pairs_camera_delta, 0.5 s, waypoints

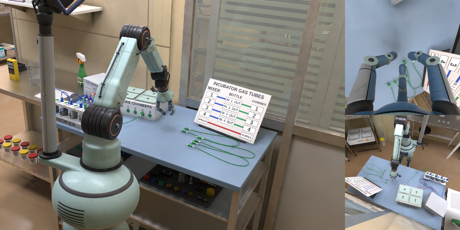R -23 -19 1924, 17 76 62, 95 -30 11, 28, tips 0 -22 147, 19 11 147, -19 11 147. Base. Camera 897, 5 -91 -42

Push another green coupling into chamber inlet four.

position x=+82 y=+49 z=-7 rotation rx=-7.1 ry=+19.8 rz=+35.1 grip=-11 thumb thumb_x=+0 thumb_y=+5 thumb_z=+0 index index_x=-4 index_y=-2 index_z=+0 middle middle_x=+4 middle_y=-2 middle_z=+0
